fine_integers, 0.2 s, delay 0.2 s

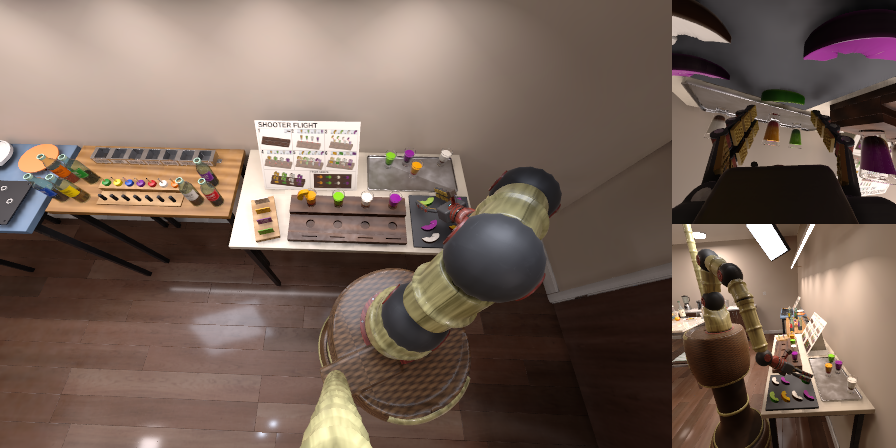R 432 -424 55, 79 -2 -62, -9 99 -14, 86. Camera 32 162 1019, 41 -16 -90, -37 -93 0
43210,-42419,5530,-1748,22296,-1086,8639

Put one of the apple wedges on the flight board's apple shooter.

43243,-42492,4699,-1711,22334,-1196,8641
